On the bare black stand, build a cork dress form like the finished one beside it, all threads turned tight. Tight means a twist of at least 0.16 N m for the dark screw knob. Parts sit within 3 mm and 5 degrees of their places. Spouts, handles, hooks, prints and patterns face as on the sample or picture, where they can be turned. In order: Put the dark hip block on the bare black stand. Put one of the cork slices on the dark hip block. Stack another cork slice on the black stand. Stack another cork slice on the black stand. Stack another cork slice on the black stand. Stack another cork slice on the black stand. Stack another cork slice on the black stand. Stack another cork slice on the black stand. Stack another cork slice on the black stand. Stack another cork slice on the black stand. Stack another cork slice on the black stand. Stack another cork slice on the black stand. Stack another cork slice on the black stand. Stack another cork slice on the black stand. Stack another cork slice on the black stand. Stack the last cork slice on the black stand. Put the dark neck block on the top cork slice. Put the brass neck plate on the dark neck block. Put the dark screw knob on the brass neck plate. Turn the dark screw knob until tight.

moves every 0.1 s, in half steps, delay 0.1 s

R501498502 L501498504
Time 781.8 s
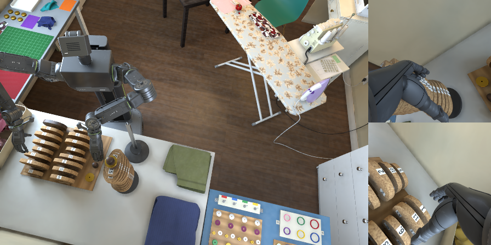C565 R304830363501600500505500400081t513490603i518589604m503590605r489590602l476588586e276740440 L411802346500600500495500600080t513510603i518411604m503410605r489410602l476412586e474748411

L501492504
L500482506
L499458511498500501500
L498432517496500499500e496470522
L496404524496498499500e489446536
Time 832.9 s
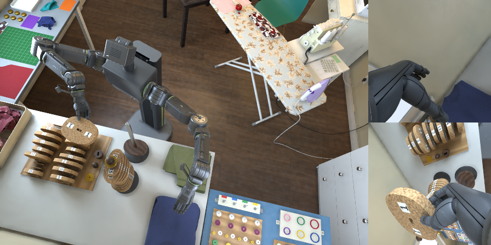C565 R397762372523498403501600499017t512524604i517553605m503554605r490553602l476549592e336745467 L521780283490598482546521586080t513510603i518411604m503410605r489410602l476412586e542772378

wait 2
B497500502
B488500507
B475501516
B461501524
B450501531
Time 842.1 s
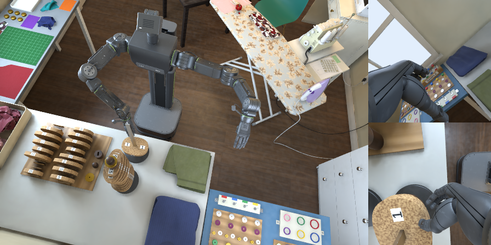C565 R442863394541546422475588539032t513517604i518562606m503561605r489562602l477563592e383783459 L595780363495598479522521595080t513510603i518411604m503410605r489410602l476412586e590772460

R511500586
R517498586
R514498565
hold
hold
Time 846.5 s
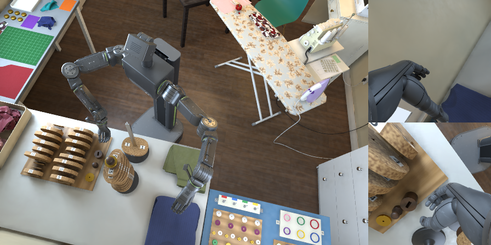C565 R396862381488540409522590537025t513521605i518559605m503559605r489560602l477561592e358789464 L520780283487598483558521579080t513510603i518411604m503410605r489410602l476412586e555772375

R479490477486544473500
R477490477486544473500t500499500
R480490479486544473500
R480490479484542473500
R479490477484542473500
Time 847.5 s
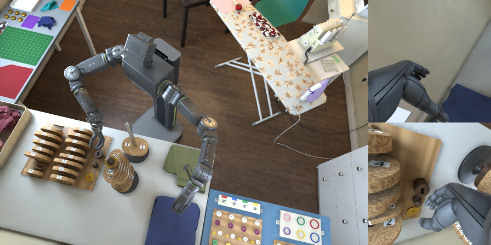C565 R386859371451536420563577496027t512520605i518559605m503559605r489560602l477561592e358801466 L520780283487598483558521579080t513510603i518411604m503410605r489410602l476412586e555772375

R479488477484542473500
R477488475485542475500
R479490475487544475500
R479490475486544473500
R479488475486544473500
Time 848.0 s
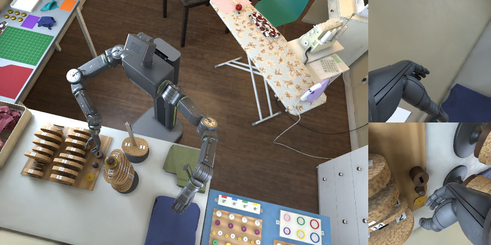C565 R382857366436539434571563469027t512520605i518559605m503559605r489560602l477561592e360807466 L520780283487598483558521579080t513510603i518411604m503410605r489410602l476412586e555772375

R479488475484542473500
R477486475484542473500
R477488475484544473500
R477486475484544473500
R477488475486544473500
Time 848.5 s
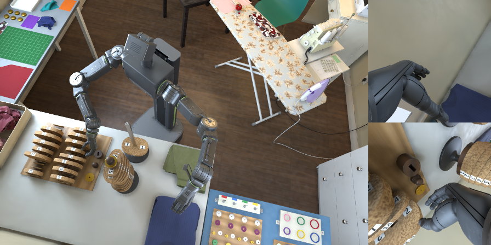C565 R377855361427547451568545442027t512520605i518559605m503559605r489560602l477561592e363812463 L520780283487598483558521579080t513510603i518411604m503410605r489410602l476412586e555772375

R477486475487542475500
R477488475487542475500
R477486475485542475500
R474486474484544473500e524506473
R474486474484544473500
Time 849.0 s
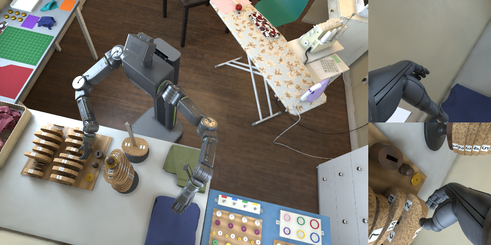C565 R372853356424557469553528420027t512520605i518559605m503559605r489560602l477561592e367816458 L520780283487598483558521579080t513510603i518411604m503410605r489410602l476412586e555772375

R475488476484544473500
R477486475484544473500
R475486476484542473500
R475486476486542473500
R475486476486542473500
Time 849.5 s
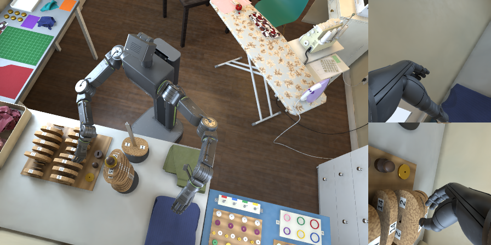C565 R367851351429569485530511405027t512520605i518559605m503559605r489560602l477561592e372817453 L520780283487598483558521579080t513510603i518411604m503410605r489410602l476412586e555772375

R473486476487544475500
R473486476485544475500
R473488476485542475500
R475488478485540475500
R478488481487536476500
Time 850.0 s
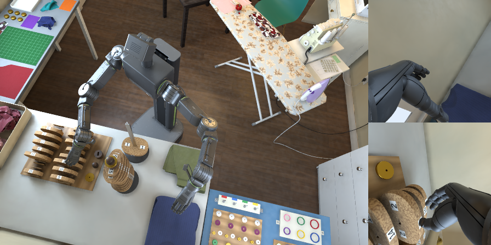C565 R362849346441580498502499400027t512520605i518559605m503559605r489560602l477561592e379815446 L520780283487598483558521579080t513510603i518411604m503410605r489410602l476412586e555772375

R482490486491528482500
R487492491492520488500
R493494496
R498496501497506497500
hold
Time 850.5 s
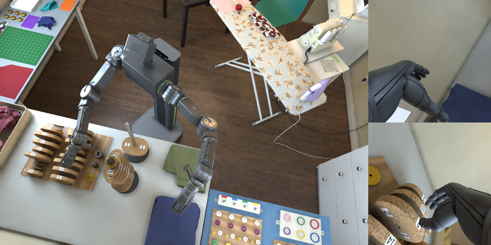C565 R359848343450586503484494401027t512520605i518559605m503559605r489560602l477561592e384812440 L520780283487598483558521579080t513510603i518411604m503410605r489410602l476412586e555772375

hold
hold
R495514505
R489532507
R486548508500502500500
R484556509
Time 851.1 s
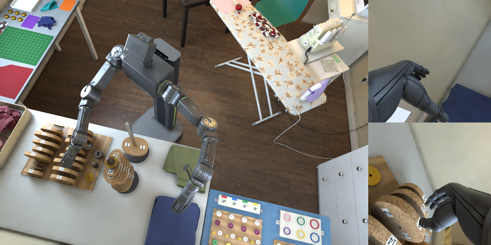C565 R359850343450586503484494401027t512520605i518559605m503559605r489560602l477561592e384813440 L520780283487598483558521579080t513510603i518411604m503410605r489410602l476412586e555772375

R485552506
R487544506499500498500
R491532506
R493520506
R497510505500500500500
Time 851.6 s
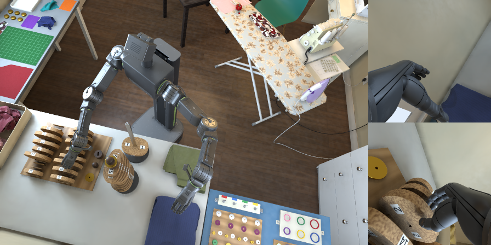C565 R356860343450587503483494402027t512520605i518559605m503559605r489560602l477561592e386816440 L520780283487598483558521579080t513510603i518411604m503410605r489410602l476412586e555772375

hold
hold
Rt500503500i500498500m500498500r500497500l500498500
Rt500506500i500496500m500495500r500494500l500496500
Rl500496500
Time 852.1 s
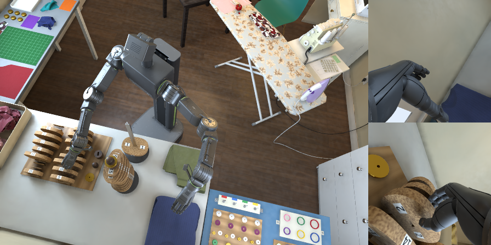C565 R356862344450587503483494402026t512520605i518559605m503559605r489559602l477560592e387816440 L520780283487598483558521579080t513510603i518411604m503410605r489410602l476412586e555772375

Rt500505500i500496500m500495500r500494500l500495500
Rt500500499i500496500m499500500r500499500l500494500
Rt500502499i500499500m500499500r500498499
Rt501511497i500498499m500498499r500498499
Rt502519495i500494498m501496499
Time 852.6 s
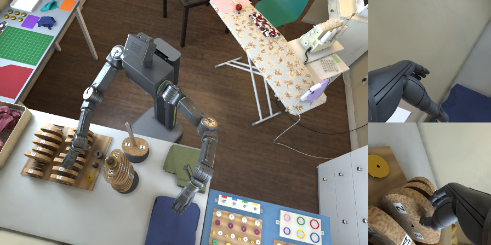C565 R356861344450587503483494402020t512522605i518554605m503555605r489554603l477552592e387816440 L520780283487598483558521579080t513510603i518411604m503410605r489410602l476412586e555772375

Rt502523492i499491497m500494498r500497499
Ri499490497
Rr501496499
Rm501493497
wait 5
R501496504
hold
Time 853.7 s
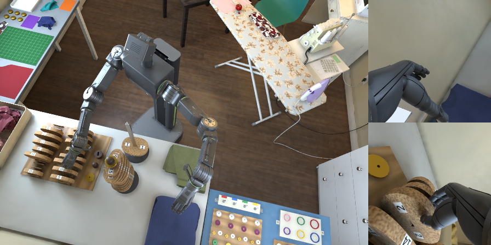C565 R356862344450587504483494402017t513525604i517555605m504555605r490555603l477551592e387816440 L520780283487598483558521579080t513510603i518411604m503410605r489410602l476412586e555772375

hold
hold
R501492504
R501486504
R502472506
R502460506501498502500
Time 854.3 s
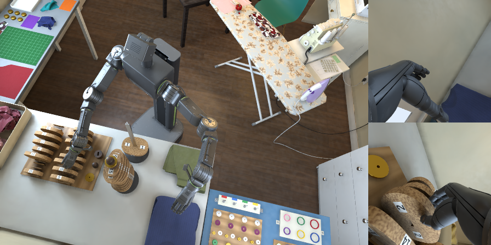C565 R356861344450587503483494402017t513525604i517555605m504555605r490555603l477551592e386816440 L520780283487598483558521579080t513510603i518411604m503410605r489410602l476412586e555772375

R505448509502494506500
R509440512503490512500e474482511
R515436517505482519500
R520438521507474525500
R524440527510468530500t500520493i500489497r500496499
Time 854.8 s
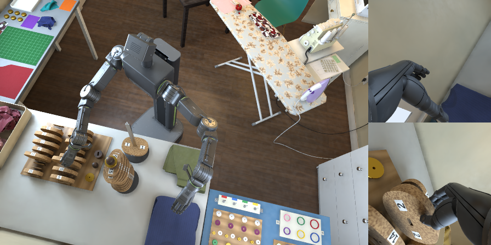C565 R357851345446584502488495401017t514525604i517555605m504555605r490554603l477551592e382814443 L520780283487598483558521579080t513510603i518411604m503410605r489410602l476412586e555772375

R526442528511466534500
R529442529512464536500
R529442529512464536500
R527442530512464536500
R527442530512464536500
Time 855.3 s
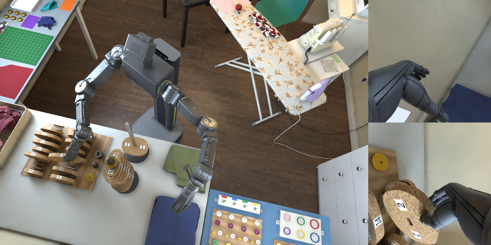C565 R361839349429570493512502401017t514525604i518555605m504554605r489554603l477551592e374812449 L520780283487598483558521579080t513510603i518411604m503410605r489410602l476412586e555772375

R527442530512464536500
R527444532512464536500
R528444534512464536500
R528446534512464536500t499520493
R528446536512464536500
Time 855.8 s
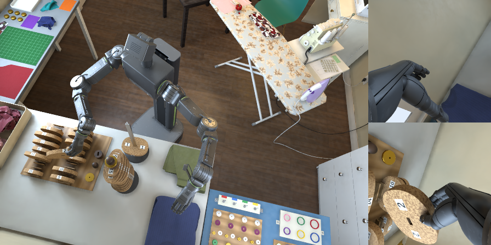C565 R366827354417551478534516407017t514525604i518555605m504554605r489554603l477551592e367807454 L520780283487598483558521579080t513510603i518411604m503410605r489410602l476412586e555772375

R526446536512464536500
R526446536512464536500e473454524
R526446536512464536500
R526446536512466536500
R526446536512466536500t498520493
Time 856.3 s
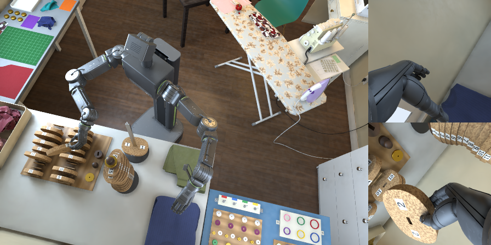C565 R372816360414532460550533420017t514525604i518555605m504554605r489554603l477551592e361800460 L520780283487598483558521579080t513510603i518411604m503410605r489410602l476412586e555772375

R526446536512464536500
R526446536512464536500
R526446536509464535500
R526446536509464535500
R525444537509464535500
